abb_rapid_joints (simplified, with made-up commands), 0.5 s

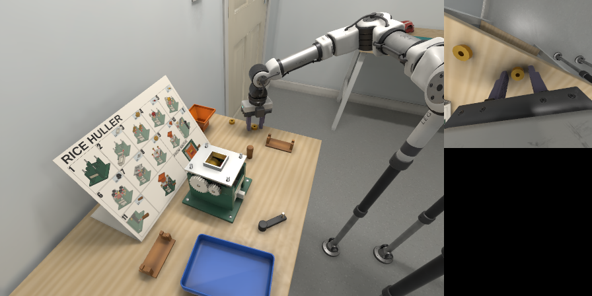R joints 88 90 -111 100 -94 69 -96, 618 -318 15, 0 1 -100, -95 -32 0, 43. Torso joints 651. Base. Camera 669 437 614, 8 -71 -69, -100 -9 -2
MoveAbsJ [88.3,90.1,-111.3,100.3,-93.6,68.9,-96.2], v10, fine, tool0;
g_MoveTo 42.5;
Set_torso [651.1];
Set_base [0.0,0.0,0.0];

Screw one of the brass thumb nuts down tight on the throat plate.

MoveAbsJ [88.3,90.2,-111.2,100.4,-93.4,69.0,-96.2], v10, fine, tool0;
g_MoveTo 0.4;
Set_base [0.0,-0.2,0.0];
